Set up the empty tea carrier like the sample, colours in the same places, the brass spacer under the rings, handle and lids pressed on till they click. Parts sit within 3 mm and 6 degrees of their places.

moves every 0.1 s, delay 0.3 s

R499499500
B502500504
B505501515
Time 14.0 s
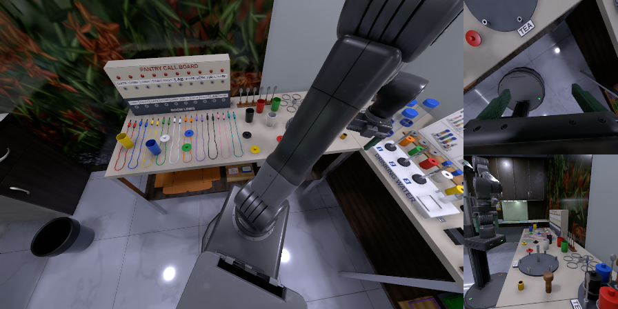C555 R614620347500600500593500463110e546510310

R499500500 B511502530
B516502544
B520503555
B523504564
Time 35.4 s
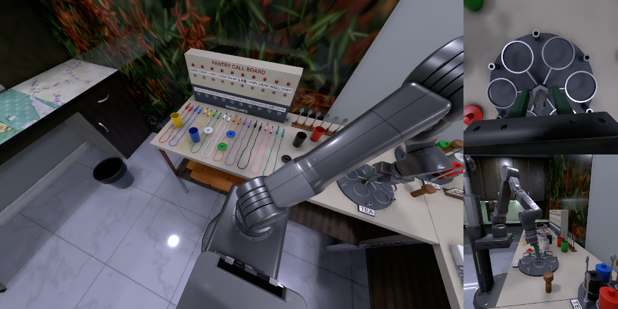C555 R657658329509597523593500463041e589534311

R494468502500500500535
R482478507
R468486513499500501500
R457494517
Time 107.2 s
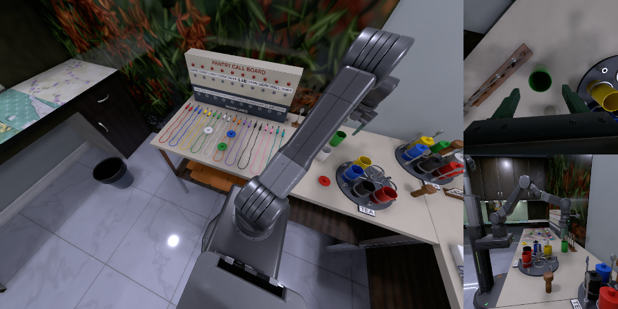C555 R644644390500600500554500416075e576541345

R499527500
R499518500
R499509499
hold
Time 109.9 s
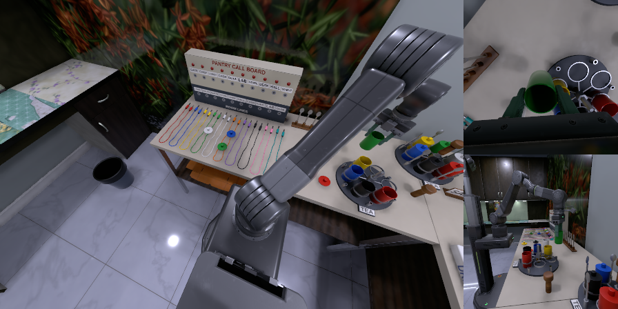C555 R660634362500600500554501416052e582536331

R516502469
R509506482
R503505492
R500501497
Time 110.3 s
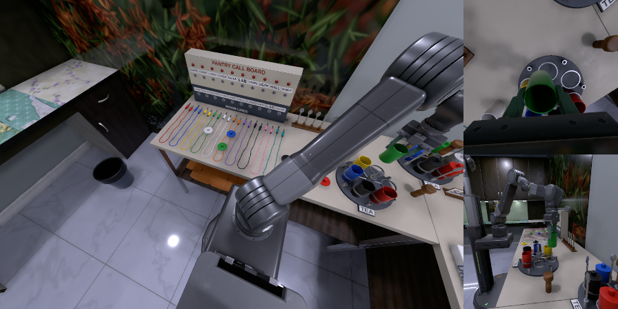C555 R670632344500600500554501416052e588536322

hold
hold
hold
hold
hold
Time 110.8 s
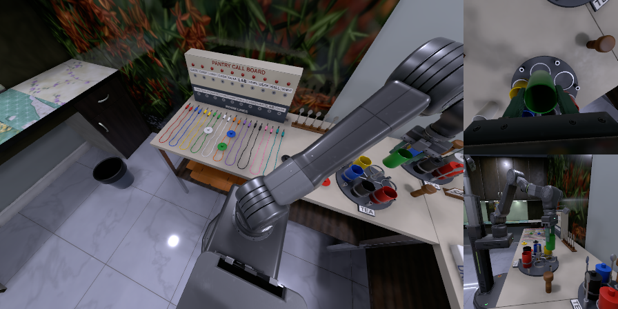C555 R672634341500600500554500416052e590538320

R498499500
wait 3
R499508500
R499518500
R498528500
R498531500
R498528499
R499521499
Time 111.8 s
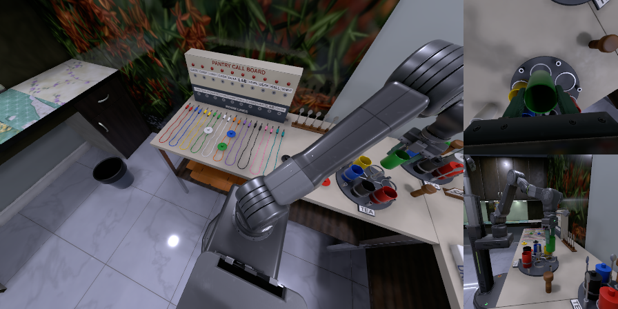C555 R672638341500600500554500416052e591539321

R499520499
R499521500
R499517500
R498511500
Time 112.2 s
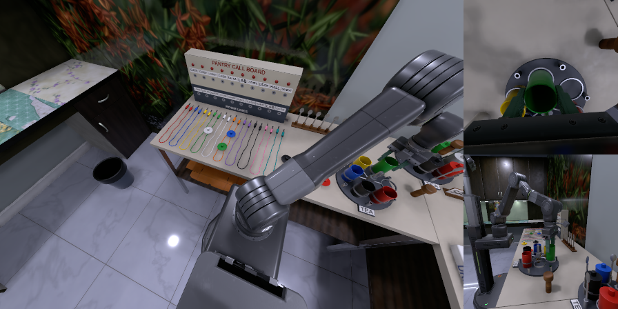C555 R672650341500600500554500416052e595544322

R499504499
hold
hold
R499500500500500500512
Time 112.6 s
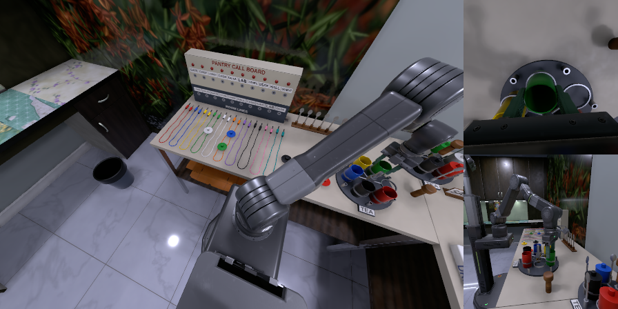C555 R672659341500600500554500416052e597547324

hold
hold
hold
hold
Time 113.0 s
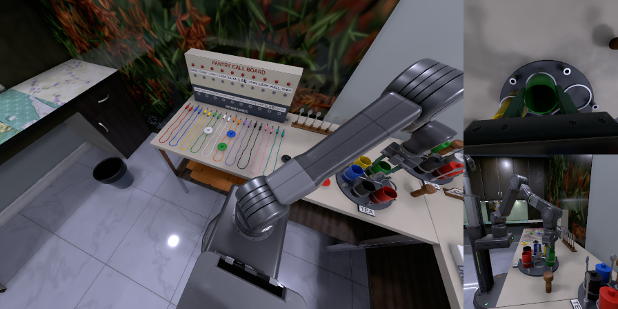C555 R672659341500600500554500416052e597548324

R498498499
hold
hold
hold
R499490500
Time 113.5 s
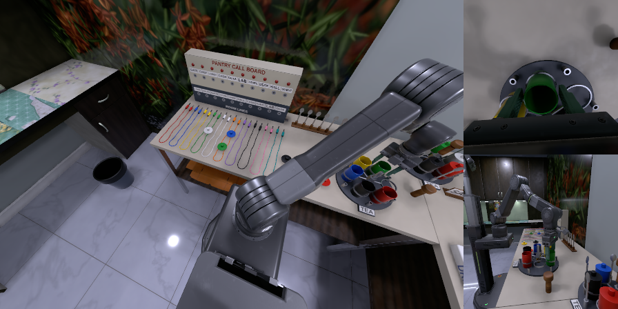C555 R672659341500600500554500416064e597548324

R499480500
R498473500
R495472501500499500512
R484475506500498500500
R472480511500497500500
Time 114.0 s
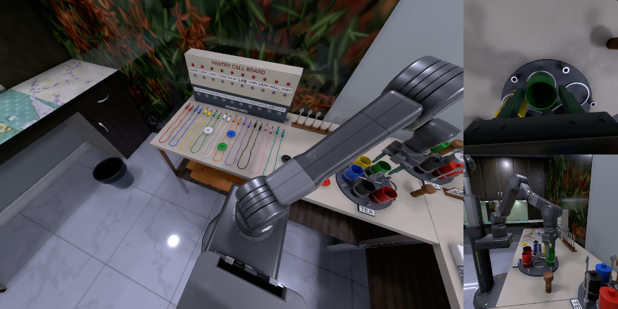C555 R672655341500600500554500416064e596546323

R461486516500497500500
R455490519500497500500
R453491520500496500500
R452492520500496500500
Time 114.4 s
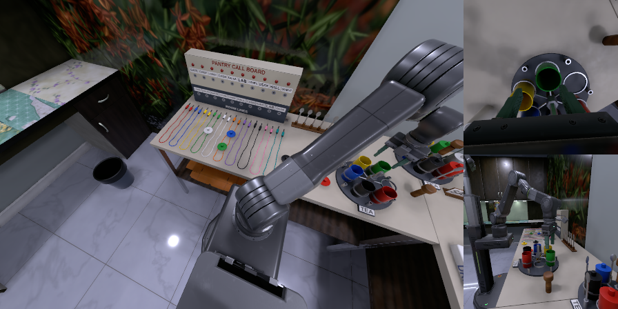C555 R666645344500600500556500417075e589538323

R452492520500496500500
R452492520500496500500
R452493520500496500500
R453495520500496501500
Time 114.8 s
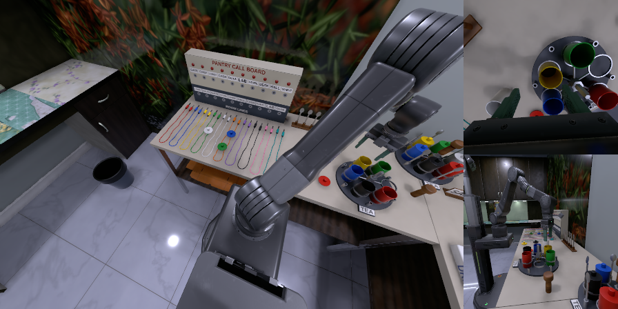C555 R646641352500600500561500420076e576528325

R457501518501497501500
R464507515501497500500
R477512509
R489514504500498500500
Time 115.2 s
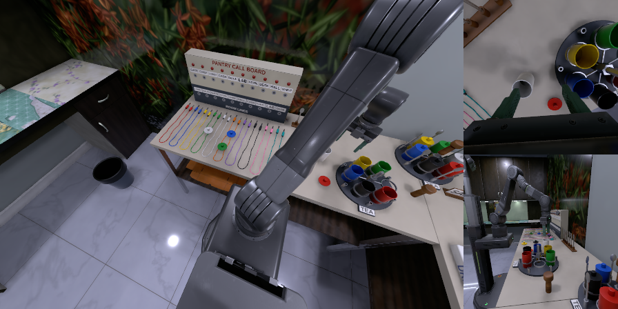C555 R626639361500600500565500424076e563521327

R496509501
hold
hold
hold
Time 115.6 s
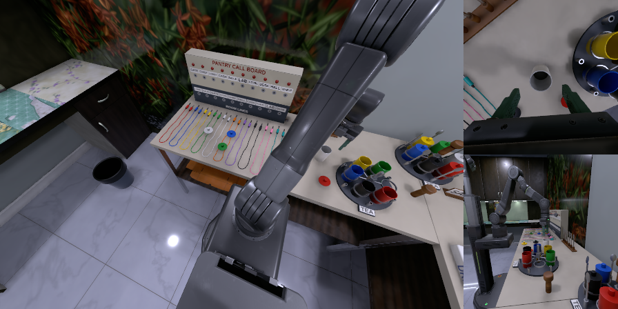C555 R615643366501600500568500427076e559521329

hold
R500499499
hold
hold
hold
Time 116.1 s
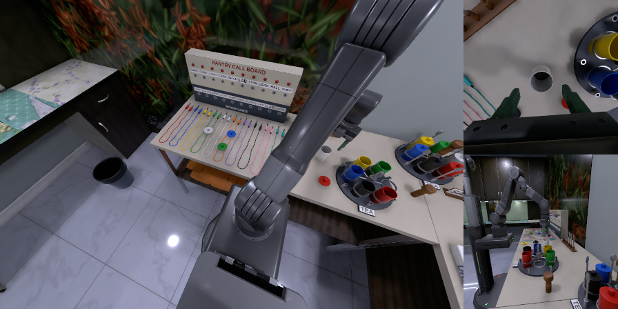C555 R615644366500600500568500427076e559521330

R500509499
R500520499
R499530499
R499533499
R499528499
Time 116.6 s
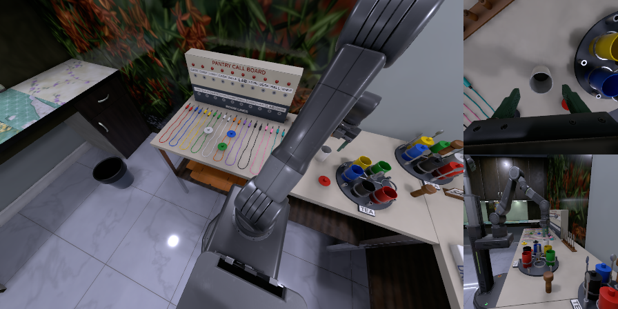C555 R616647366500600500568500427076e560522330

R499519499
R499509499500500500500
hold
hold
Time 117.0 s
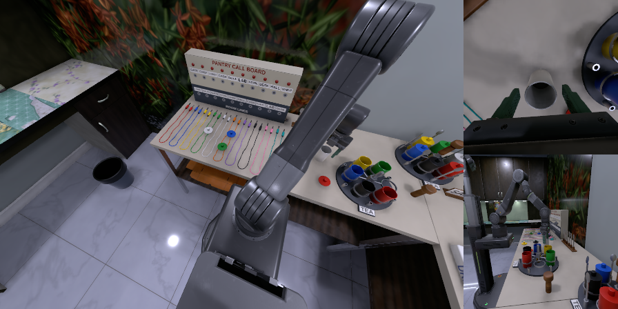C555 R616660366500600500568500427076e565528336

R499498500500500500465
hold
hold
hold
hold
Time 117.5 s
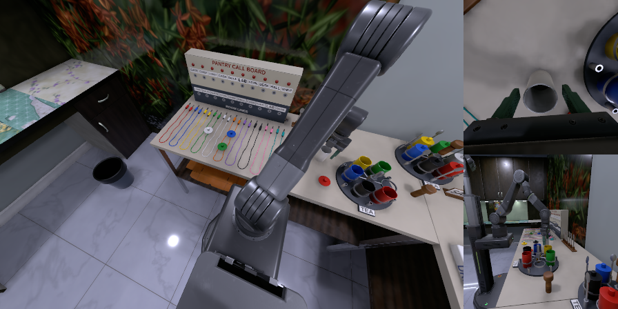C555 R616661366500600500568500427076e567529337

hold
hold
hold
R499490499
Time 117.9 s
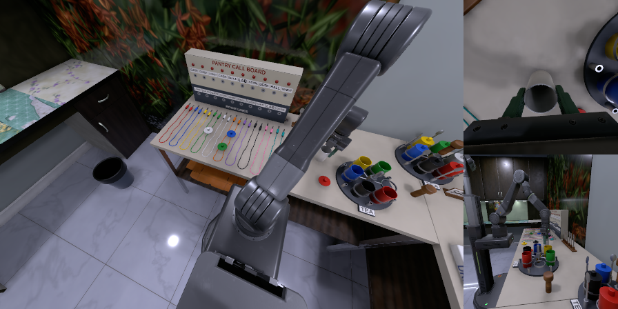C555 R616661366500600500568500427052e566529337

R500479499
R503468497
R508462493
R517462486
R526465479
R533472474
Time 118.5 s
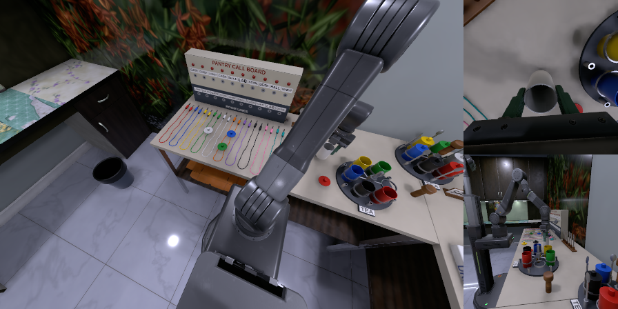C555 R616655366500600500568500427052e563525333

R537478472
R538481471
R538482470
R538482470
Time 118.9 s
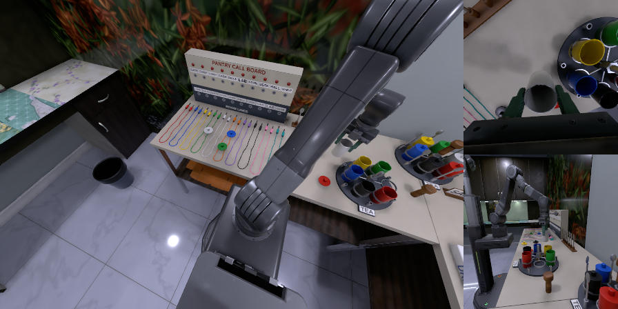C555 R627639357500600500568500427052e564521325

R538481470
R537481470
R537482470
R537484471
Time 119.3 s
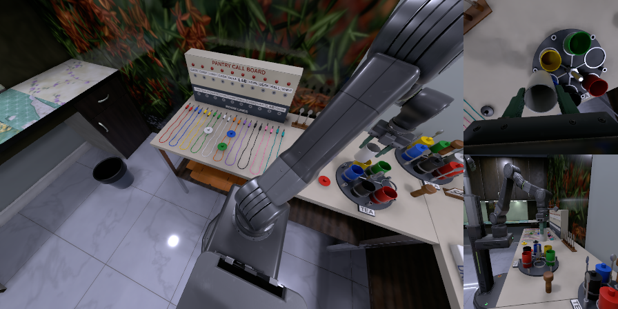C555 R644631345500600500568501427053e570522318

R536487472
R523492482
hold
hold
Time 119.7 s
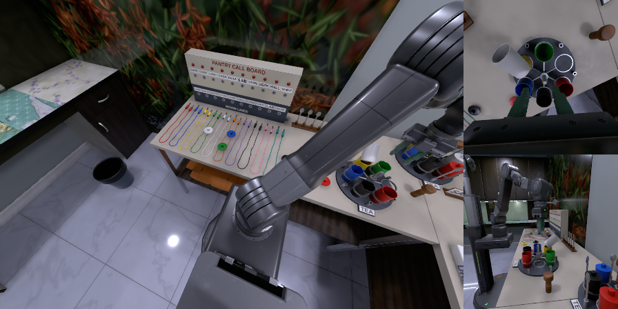C555 R661623332499600500568501427041e579526313

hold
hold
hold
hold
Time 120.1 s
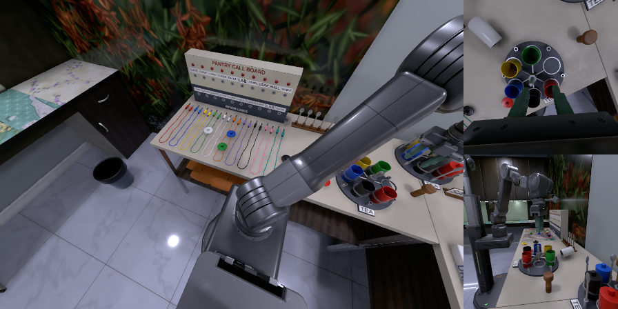C555 R667621327500600500568500427041e582528312

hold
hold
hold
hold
